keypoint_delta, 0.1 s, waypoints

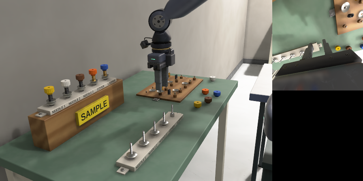R 75 307 878, 0 100 0, 54 0 84, 35. Base. Camera 410, -2 35 94, 100 5 0

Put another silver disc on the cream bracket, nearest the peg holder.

R503509551495500503502499499 B500500500
